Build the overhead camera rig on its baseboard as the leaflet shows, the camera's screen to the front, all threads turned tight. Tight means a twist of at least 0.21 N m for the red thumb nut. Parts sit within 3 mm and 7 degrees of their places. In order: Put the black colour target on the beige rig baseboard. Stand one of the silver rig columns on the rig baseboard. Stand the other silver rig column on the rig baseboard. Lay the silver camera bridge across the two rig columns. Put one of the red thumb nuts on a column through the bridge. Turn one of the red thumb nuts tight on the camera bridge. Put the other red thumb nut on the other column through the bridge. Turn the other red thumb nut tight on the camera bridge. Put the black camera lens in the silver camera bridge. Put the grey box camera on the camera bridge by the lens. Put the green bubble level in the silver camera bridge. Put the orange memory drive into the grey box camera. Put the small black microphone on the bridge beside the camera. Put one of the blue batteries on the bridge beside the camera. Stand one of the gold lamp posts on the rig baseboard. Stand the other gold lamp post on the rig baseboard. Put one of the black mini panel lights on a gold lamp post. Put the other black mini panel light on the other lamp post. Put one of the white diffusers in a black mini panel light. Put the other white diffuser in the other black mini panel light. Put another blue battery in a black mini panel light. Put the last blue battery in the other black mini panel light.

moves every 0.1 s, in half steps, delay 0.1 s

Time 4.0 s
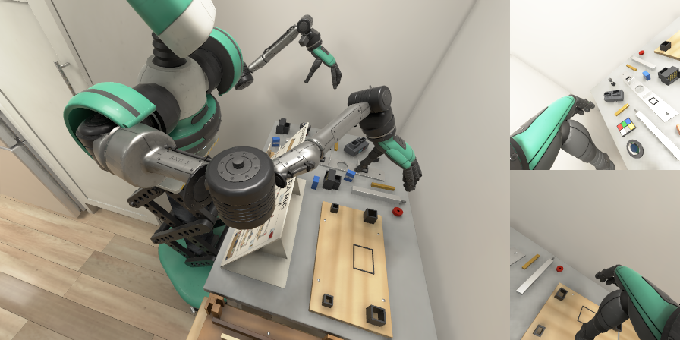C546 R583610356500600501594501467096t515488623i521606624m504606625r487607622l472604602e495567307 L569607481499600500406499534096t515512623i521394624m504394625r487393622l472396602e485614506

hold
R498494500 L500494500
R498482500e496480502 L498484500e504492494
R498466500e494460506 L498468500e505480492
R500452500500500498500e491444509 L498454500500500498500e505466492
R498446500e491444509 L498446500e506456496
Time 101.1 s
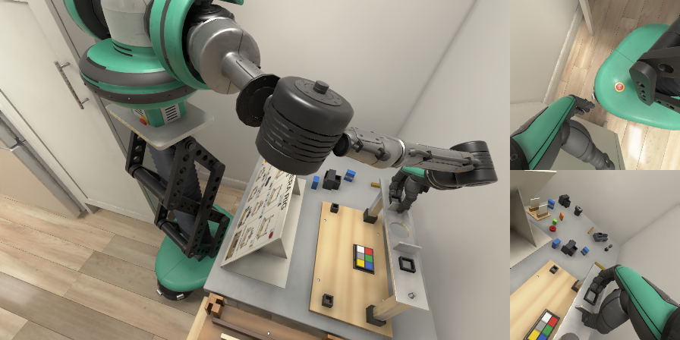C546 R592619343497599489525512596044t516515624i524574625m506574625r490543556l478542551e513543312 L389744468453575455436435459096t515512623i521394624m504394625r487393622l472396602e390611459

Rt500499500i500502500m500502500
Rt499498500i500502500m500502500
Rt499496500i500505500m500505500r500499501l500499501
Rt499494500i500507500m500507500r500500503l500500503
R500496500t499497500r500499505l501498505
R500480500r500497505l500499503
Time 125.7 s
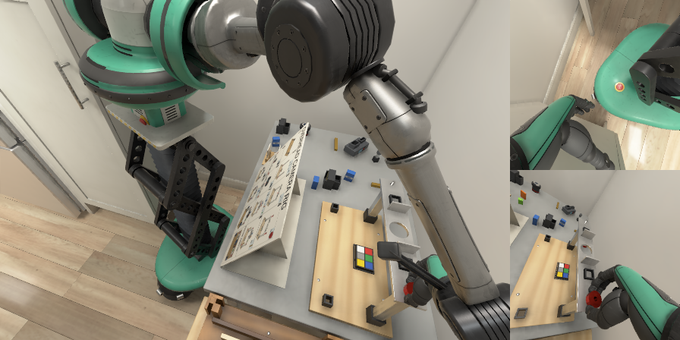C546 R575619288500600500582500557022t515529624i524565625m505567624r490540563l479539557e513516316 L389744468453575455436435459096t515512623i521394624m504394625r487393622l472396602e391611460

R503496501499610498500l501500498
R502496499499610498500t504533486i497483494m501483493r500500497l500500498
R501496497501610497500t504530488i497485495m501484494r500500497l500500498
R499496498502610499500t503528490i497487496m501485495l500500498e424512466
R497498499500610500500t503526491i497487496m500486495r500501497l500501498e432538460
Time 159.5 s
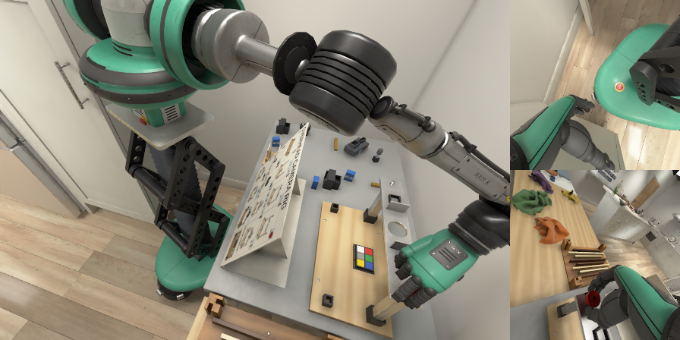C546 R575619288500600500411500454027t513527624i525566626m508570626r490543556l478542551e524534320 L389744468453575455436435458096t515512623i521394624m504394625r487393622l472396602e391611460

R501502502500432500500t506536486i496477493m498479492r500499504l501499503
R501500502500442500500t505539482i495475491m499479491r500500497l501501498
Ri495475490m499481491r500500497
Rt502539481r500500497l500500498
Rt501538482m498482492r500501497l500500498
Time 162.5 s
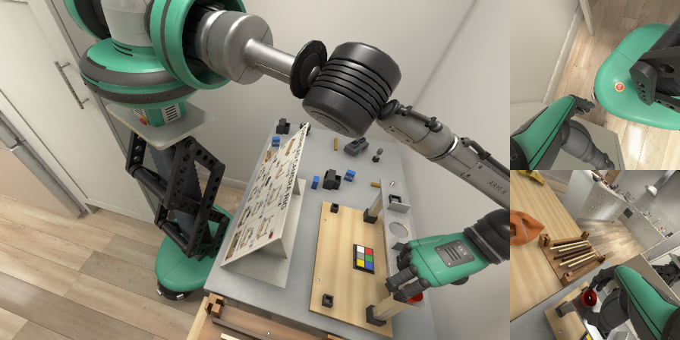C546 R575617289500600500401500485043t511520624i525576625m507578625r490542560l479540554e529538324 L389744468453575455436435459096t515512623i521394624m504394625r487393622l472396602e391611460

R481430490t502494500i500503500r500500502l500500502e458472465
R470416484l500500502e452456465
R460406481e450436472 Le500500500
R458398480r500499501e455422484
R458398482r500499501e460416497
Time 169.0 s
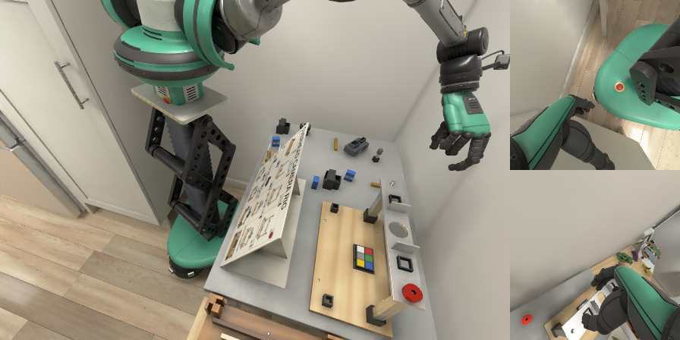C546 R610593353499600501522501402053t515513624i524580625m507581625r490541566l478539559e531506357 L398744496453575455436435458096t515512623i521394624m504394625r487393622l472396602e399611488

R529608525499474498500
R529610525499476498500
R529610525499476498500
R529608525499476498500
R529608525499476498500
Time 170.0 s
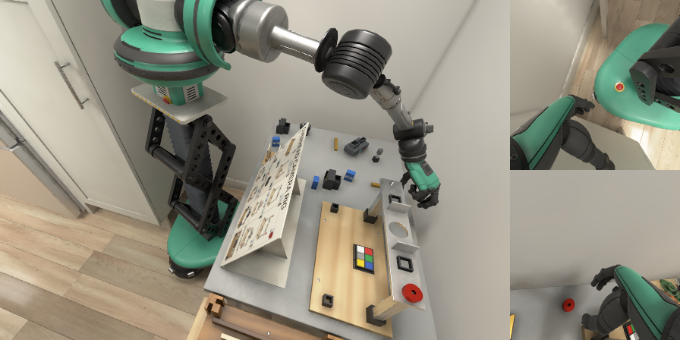C546 R624646366499600500560501420053t515513624i524580625m507581625r490541566l478539559e545544361 L398744496453575455436435458096t515512623i521394624m504394625r487393622l472396602e399611488

R512570508499490498500
R505552502
R502528499
hold
hold
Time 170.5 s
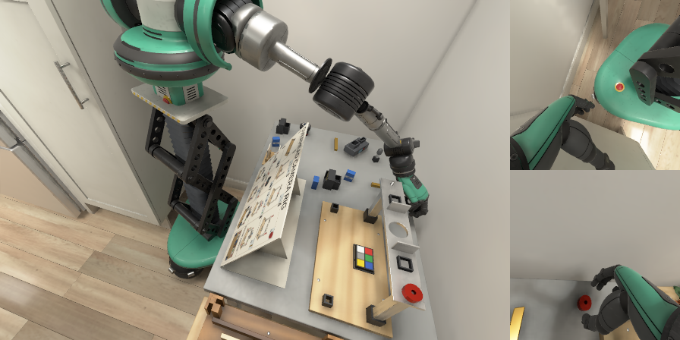C546 R627660368499600500565501424053t515513624i524580625m507581625r490541566l478539559e545560367 L398744496453575455436435458096t515512623i521394624m504394625r487393622l472396602e399611488

hold
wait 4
R497516499t500503500i500497500m499497500
R497532499499498498500t500509500i500491500m499492500
R496544501t500512500i500488500m500488500
R500540500t500511500i500489500m500488500
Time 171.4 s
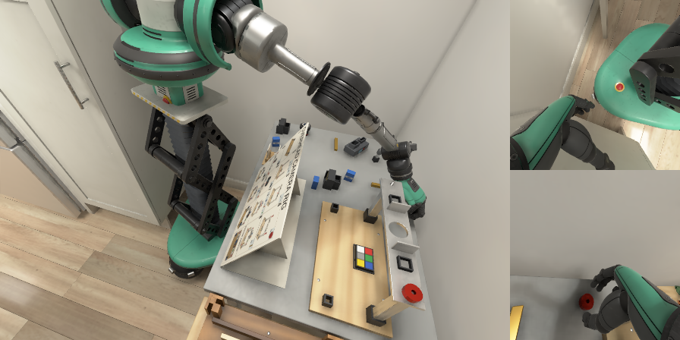C546 R626664367500600500565500424043t515518624i524575625m506576625r490541566l478539559e545562368 L398744496453575455436435458096t515512623i521394624m504394625r487393622l472396602e399611488

R501526502t500510500i500489500m500488500
R501508502t500508500i500496500m500495500
Rt500497500i500501500m500495500
Rt502513496i499494498m500494497r500500499l501500499
Rt503528490i498486496m499487494r500500497l501500497
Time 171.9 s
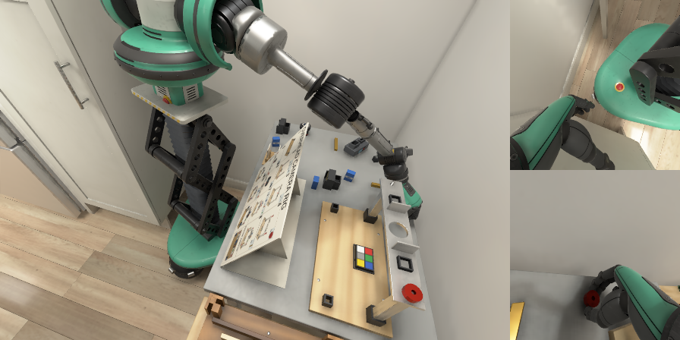C546 R626668367500600500565500424025t515525624i524567625m506564625r490541566l478539559e544567371 L398744496453575455436435458096t515512623i521394624m504394625r487393622l472396602e399611488

Rt504531488i498485495
Rt503526491i498487496r500500497
Rt503526491i498485496m500489496r500500497l501501498
Rt503526490i497484495m500488495l501501498
Rt503527490r500500497l500501498
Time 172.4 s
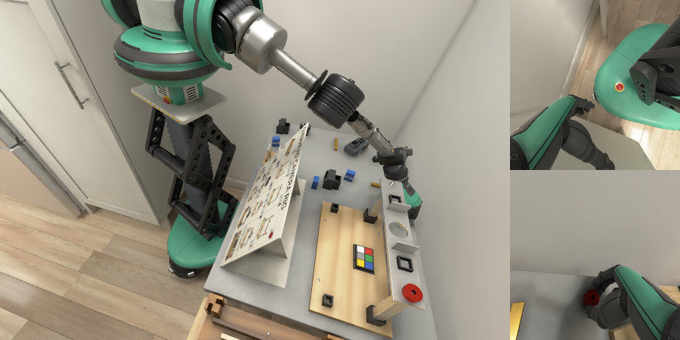C546 R626669367500600500565500424021t515529624i524566625m506563625r490540561l479540556e544567371 L398744496453575455436435458096t515512623i521394624m504394625r487393622l472396602e399611488

hold
Rt503525491m500489495r500501497l500500498
R500496500
R500478500i499485495r500501498l500501498
R500458500
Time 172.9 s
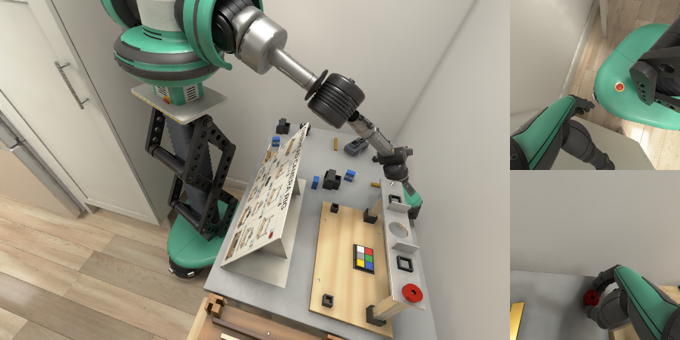C546 R626668367500600500565500424021t515528624i523566625m506563625r490541558l479540553e544567371 L398744496453575455436435458096t515512623i521394624m504394625r487393622l472396602e399611488

R500434500500502500500t502524492m499490496r500501498l500501499
R500420500t503526491m499489496l500501499
R502402499501504502500t503528489i497484495m499488495r500501499
R500390500501506502500
R500380500500508500500
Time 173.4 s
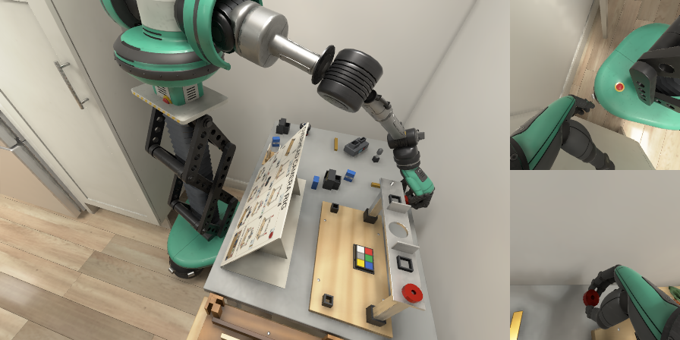C546 R626649367501600500564500423021t514529624i525566625m506563625r490542556l478542551e545552364 L398744496453575455436435458096t515512623i521394624m504394625r487393622l472396602e399611488

R498380501500508500500t504527490r499501500
R495380498501510502500
R488382496501512502500t503526491i497484495
R471390492501518502500
R450402488501524502500t503525491i497485495m500489495
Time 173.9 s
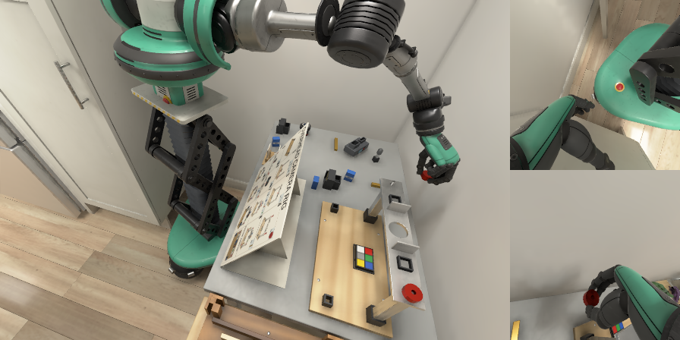C546 R623616367501600499555499416021t514529624i524566625m506563625r489543556l478542551e541524359 L398744496453575455436435458096t515512623i521394624m504394625r487393622l472396602e399611488

R423428479501532502500
R404456476501538502500
R402492474501538502500
R413518476501532502500
R442534484501522502500
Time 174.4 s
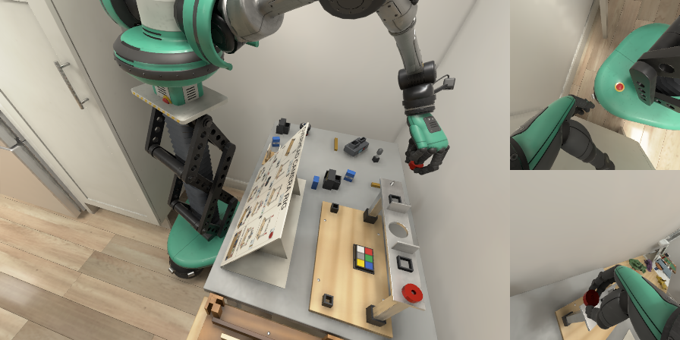C546 R604607362501600499531499405021t514528624i524566625m506563625r489543556l478542551e534509357 L398744496453575455436435458096t515512623i521394624m504394625r487393622l472396602e399611488

R471538492
R490528497501504502500
hold
hold
hold
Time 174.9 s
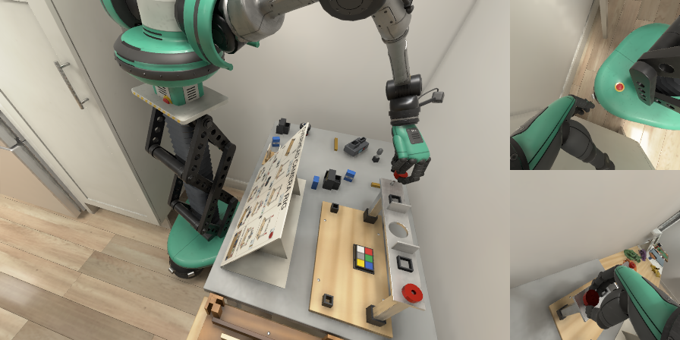C546 R598613360500600500523500403021t514528624i524566625m506563625r489543556l478542551e533509357 L398744496453575455436435458096t515512623i521394624m504394625r487393622l472396602e399611488

hold
hold
hold
R493506498500502496500
R486512497501502491500
R488514496
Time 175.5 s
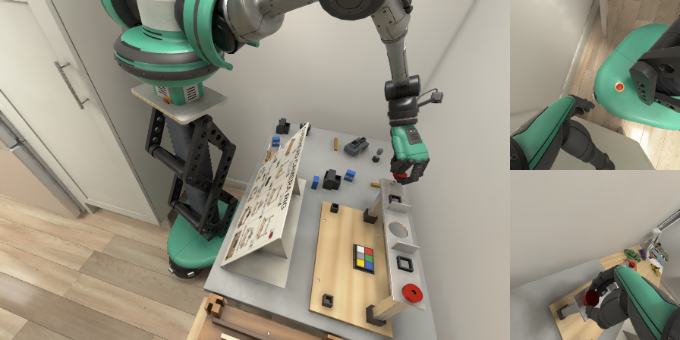C546 R597614360502600500522499403021t514528624i524566625m506563625r489543556l478542551e533509357 L398744496453575455436435458096t515512623i521394624m504394625r487393622l472396602e399611488

R493512494500500496500
R497512497
R500512500500500500500
R501510502
hold
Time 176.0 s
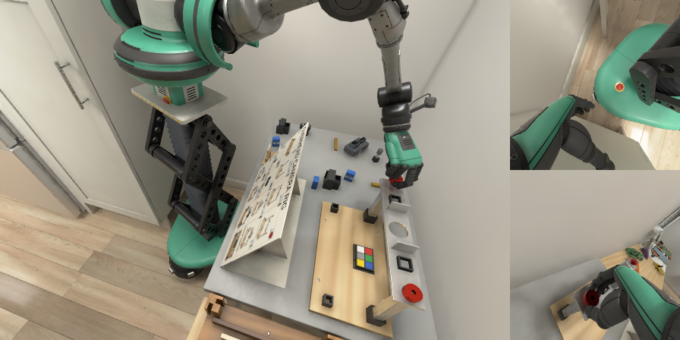C546 R596617359505600500522499403021t514528624i524566625m506563625r489543556l478542551e533509357 L398744496453575455436435458096t515512623i521394624m504394625r487393622l472396602e399611488

hold
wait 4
R500502500
R500504500500504500500
R498504501500522500500
R500500500500544500500
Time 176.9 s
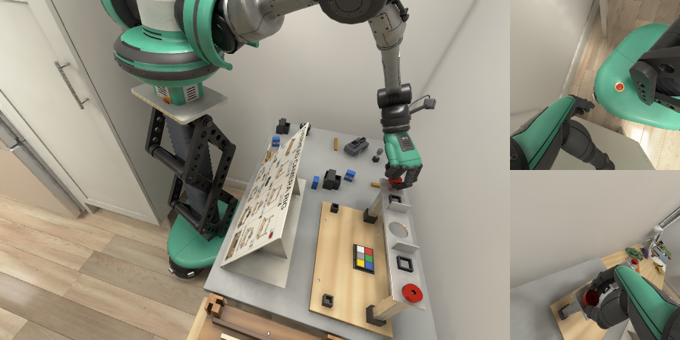C546 R596618359505600500520499402021t514528624i524566625m506563625r489543556l478542551e535511357 L398744496453575455436435458096t515512623i521394624m504394625r487393622l472396602e399611488

R501500502502564499500
R501502502502578499500
R501502502500584500500
R499502503501584502500t503519494i499488497m500492497
R499502503501574502500t501507498i500496499m500497499
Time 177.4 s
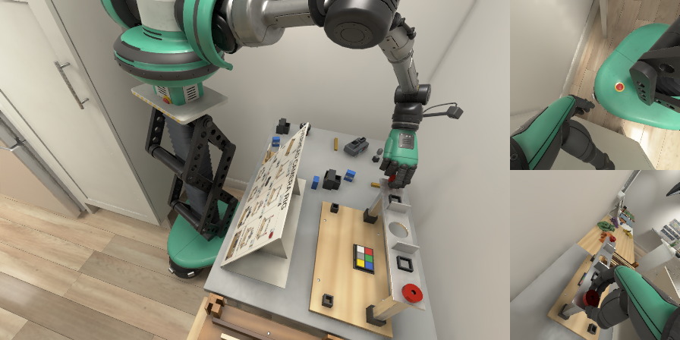C546 R596618360504600497459499409021t514528624i524566625m506563625r489543556l478542551e541524358 L398744496453575455436435458096t515512623i521394624m504394625r487393622l472396602e399611488

R500502500503560501500t500499500i500501500m500501500
R500502500500536500500t500499500i499502500m500501500
Rt500499500i499503500m500502500
Rt501499500i500503500m500503500
Rt501495500i500505500m500507500r500499501l500499501
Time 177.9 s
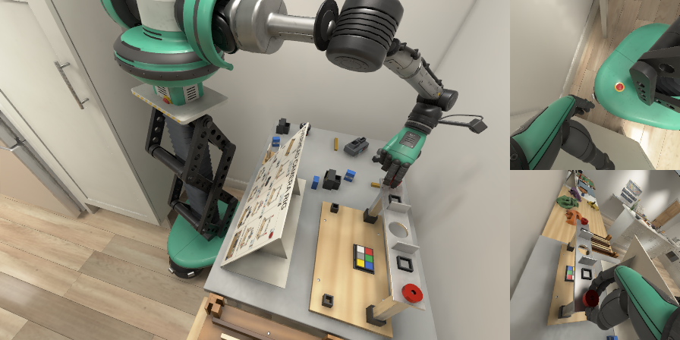C546 R596619360502600496430499429026t514525624i524568625m507564625r489543556l478542551e543530359 L398744496453575455436435458096t515512623i521394624m504394625r487393622l472396602e399611488

Ri500504500r500500503l500500503
Ri500502500r500498506l500499504
R500500500502494499500t501499500r500499504l501498506
R500498500500470500500r501497504
R499498498500442500500t500501500r501498503l501499502
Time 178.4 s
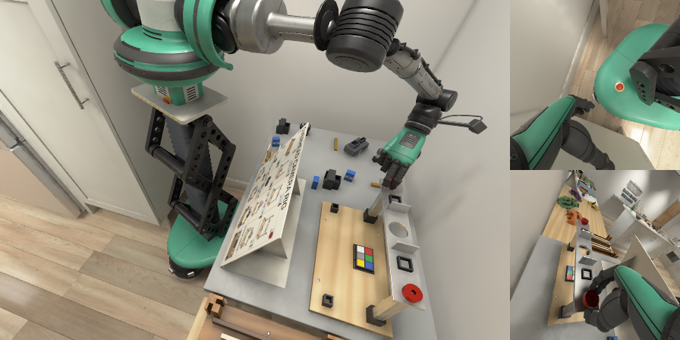C546 R596619360503600496431499428036t515521624i524572625m507571625r490541561l478541555e542530359 L398744496453575455436435458096t515512623i521394624m504394625r487393622l472396602e399611488

R499496498500414500500r500499503l500500502
R499496498500396500500r500500502
R501496497498388501500
R501498497498386501500r500501502
R501498497498386501500l501499501
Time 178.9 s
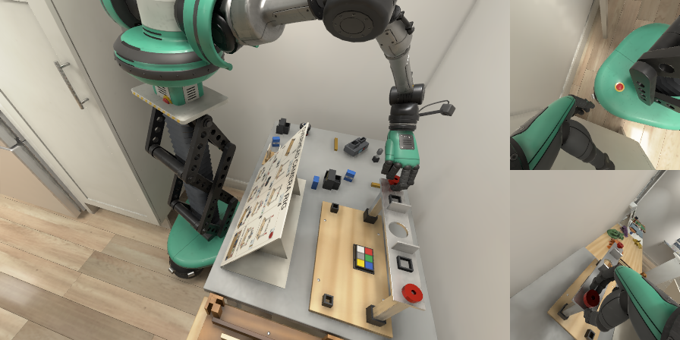C546 R596618359504600499499499400035t515522624i524572625m507571625r490540565l478540559e537515357 L398744496453575455436435458096t515512623i521394624m504394625r487393622l472396602e399611488

R501498497498386501500
R502498499498386501500
R502498499498386501500
R500498500500386500500
R501498497500388500500
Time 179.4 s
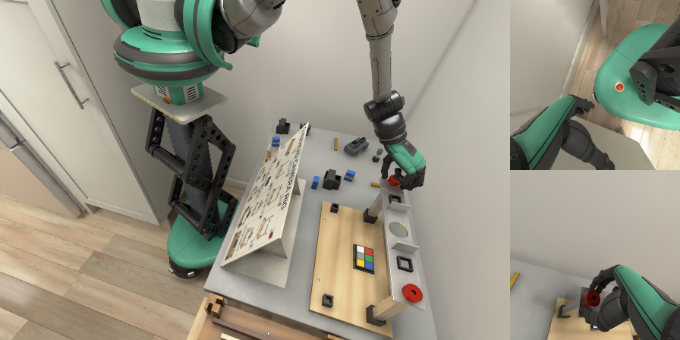C546 R596618359502600502589499455035t515522624i524572625m507571625r490540566l479539560e525502355 L398744496453575455436435458096t515512623i521394624m504394625r487393622l472396602e399611488

R501500497498388501500
R500500496498388501500
R501500497500386500500
R502500499499386498500
R504500500499386498500
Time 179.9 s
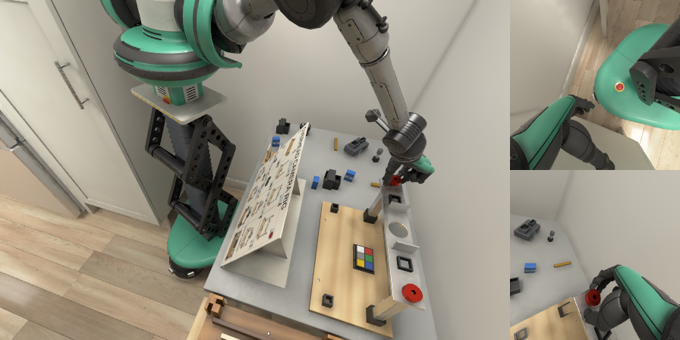C546 R596618359499600502591500543035t515522624i524572625m507572625r490540566l479539560e517511344 L398744496453575455436435458096t515512623i521394624m504394625r487393622l472396602e399611488

R504498500500388500500
R503498501500388500500
R503498501500386500500
R503498503500386500500
R503498503500390500500t500502500i500498500m500498500
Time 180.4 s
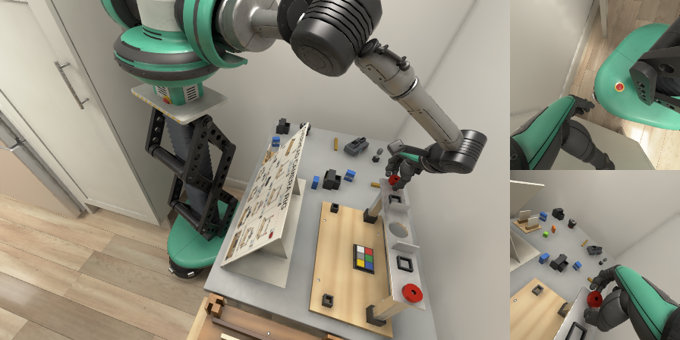C546 R596618359500600500512500599035t515522624i524572625m507572625r490540566l479539560e528527346 L398744496453575455436435458096t515512623i521394624m504394625r487393622l472396602e399611488

R503500503500404500500t500504500i500495500m500496500
R503500503500422500500m500496500
R501500504498454501500t500503500i500495500m500495500
R501500502498488501500t500498500i500495500m500495500
R503500501500528500500t500503500i500499500m500499500
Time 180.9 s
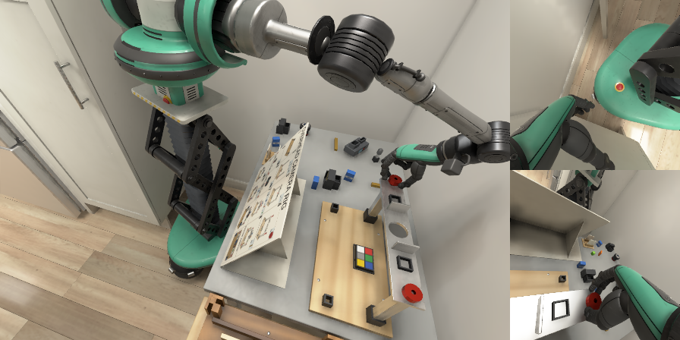C546 R596618359500600500440500580027t515525624i524566625m507567625r490540566l479539560e541537356 L398744496453575455436435458096t515512623i521394624m504394625r487393622l472396602e399611488

R503500501500558500500t501515496i499495498m499495497r500500498l500501498e469478469
R502498499500586500500t503527492i498491497m499491496r500500497l501500497
R500498500501606497500t504532488i498486495m499485493
R499498498501614497500t504533486i498485495m499482492r500500497l501500497
R500498500501616497500t504533485i498484494m499481491r500500497
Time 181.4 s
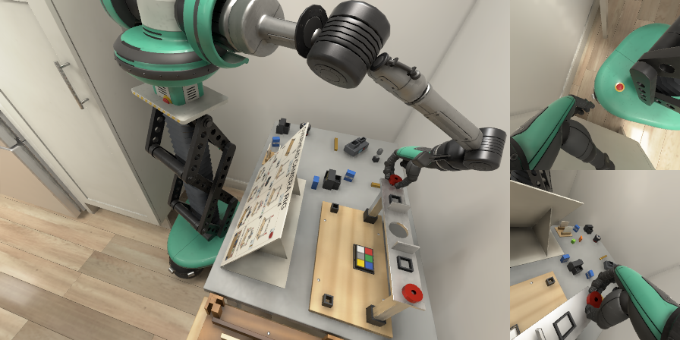C546 R597618359499600500490500600021t515529623i523563624m506567625r490540564l479539557e532531348 L398744496453575455436435458096t515512623i521394624m504394625r487393622l472396602e400611489

R502498499502616499500t503534485i498483494m500479491l500500497
R502498499502616499500t503531487i498484495m500480492r500500497l500500498
R502498499499616498500t502528489i498486495m500481493l500500498
R502498499499616498500t502525491i497489496m499485494r500501497l500501498
R501496497499614498500t501521493i498490497m500486495l500501498
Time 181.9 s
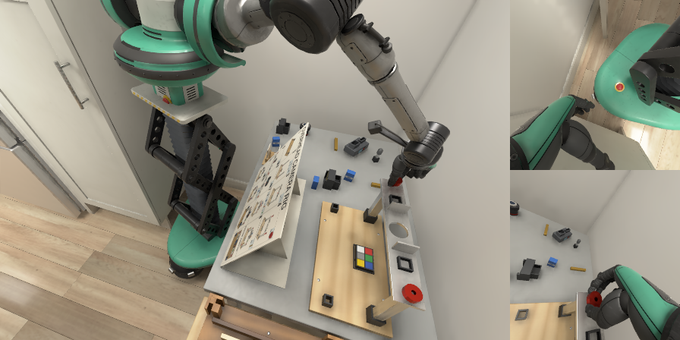C546 R596618360500600501579500561020t515530623i524562625m506567625r490540560l479539554e517514343 L398744496453575455436435458096t515512623i521394624m504394625r487393622l472396602e399611489

R503496497499614498500t501518494i498492497m500488495r500501498
R503496497499616498500t501517495i498492498m499489496r499501498l500501499e559444578
R501498497500616500500t501515496i498493498l500501499 Le494502496
R499500498500614500500m499488496
R499500498500614500500t500515496i499493498r500501499l500501499
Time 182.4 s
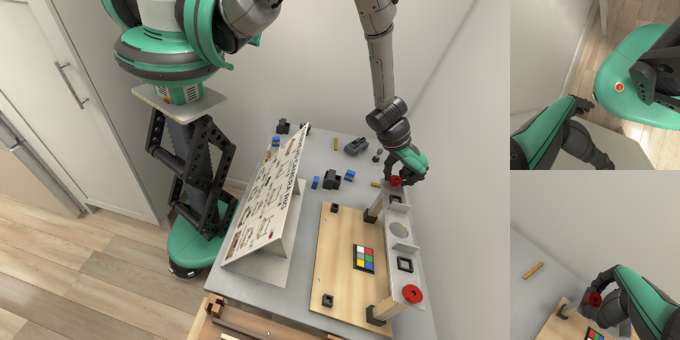C546 R597618360501600501593500465022t516528624i524563625m506567625r490542557l478541552e527500358 L398744496452575454436435459096t515512623i521394624m504394625r487393622l472396602e398611487

R499500496500614500500m500489496
R497502497501614502500
R497502497503614501500
R497500499503614501500i499496498m499491496r500501500
R497500499501614502500
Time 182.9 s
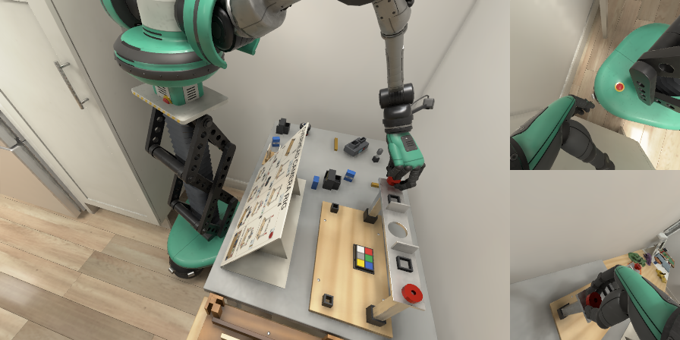C546 R597618359501600500510500400022t515527624i524561625m507566625r490542556l478542551e539511363 L398744496453575455436435458096t515512623i521394624m504394625r487393622l472396602e399611488

R498500501501610502500t501512497i499497499m499493497
R498500501501598502500t500504499i500498500m500497499
R496500501501578502500t500499500i500499500m501500500r500499500
R496500500500546500500t500498500i500501500m501500500
Rt500498500m500501500
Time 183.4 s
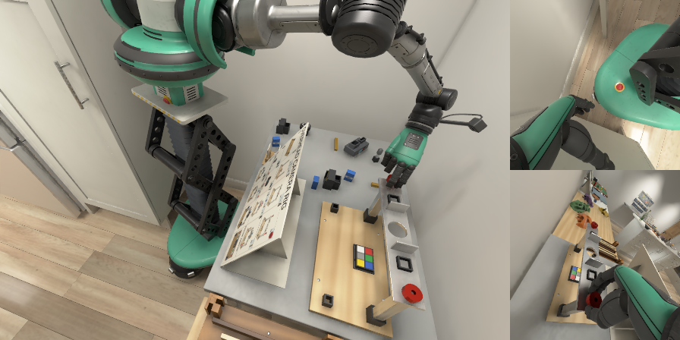C546 R597618359500600500432499426024t515526624i524563625m507568626r490543556l478542551e544527362 L398744496453575455436435458096t515512623i521394624m504394625r487393622l472396602e399611488

R498500501500502500500t500497500i500502500m500502500
Rt500495500i500507500m500505500r500500501l500499501
Ri500508500m500504500r500499502
Rt500498500i500507500r500498506l501498505
Ri500503500r500499505l501499504
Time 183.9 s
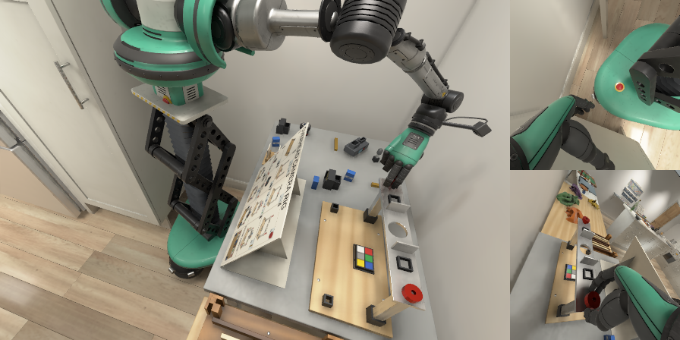C546 R596618359500600500430499429034t515521624i524569625m507572626r490542557l478541551e544527362 L398744496453575455436435458096t515512623i521394624m504394625r487393622l472396602e399611488

Rl501499506
R500498500r500500502
R500498500500488500500r500500502l500499504
R502498499500462500500r500500502l500500502
R502498499500432500500r500500502l500500501
